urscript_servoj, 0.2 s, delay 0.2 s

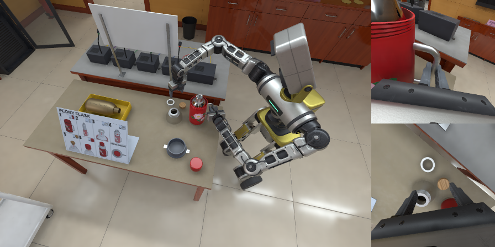R joints 108 68 -122 86 94 -73 91, 464 -443 154, 6 -5 -100, -96 -28 -5, 80. L joints 51 0 -91 86 -94 21 -38, 271 -278 110, -17 -92 -34, -98 18 0, 12. Torso joints 365. Base. Camera 724 345 1089, -21 -49 -85, -93 36 2
servoj([1.8905, 1.1784, -2.1245, 1.5062, 1.6454, -1.2778, 1.5870]) # right
rq_move(70) # right
servoj([0.8868, -0.0062, -1.5910, 1.4995, -1.6324, 0.3620, -0.6677]) # left
rq_move(228) # left
set_torso([0.365])
set_base([0.000, 0.000, 0.0000])

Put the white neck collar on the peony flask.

servoj([1.6338, 1.0155, -2.1146, 1.1064, 1.8189, -1.1377, 1.5900]) # right
servoj([0.8872, -0.0068, -1.5901, 1.4989, -1.6283, 0.3637, -0.6720]) # left
rq_move(255) # left
set_base([0.000, 0.000, 0.0001])
